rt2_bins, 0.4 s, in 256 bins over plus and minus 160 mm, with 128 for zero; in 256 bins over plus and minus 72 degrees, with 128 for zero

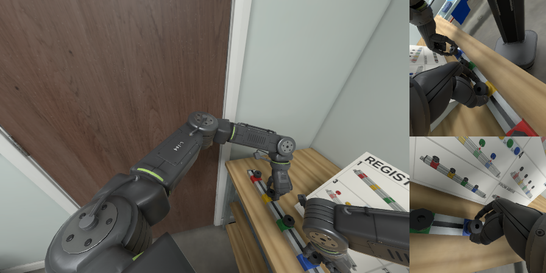R 421 -62 57, -9 16 -98, 49 -85 -19, 19, tips 7 18 104, 15 61 106, 6 38 53, -8 35 47, -18 35 43. L 525 106 56, 12 14 -98, 63 75 18, 19, tips 13 -18 104, 13 -62 105, 5 -37 53, -8 -35 47, -18 -35 42. Base. Camera 117 64 548, 57 59 -57, 71 -70 0

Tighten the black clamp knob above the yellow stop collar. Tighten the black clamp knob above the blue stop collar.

0 128 128 128 128 128 128 155 131 123 129 127 135 128 128 129 132 128 127 132 128 128 130 128 128 128 128 128 128 158 128 134 128 128 123 128 128 128 131 128 129 132 128 130 132 128 128 128
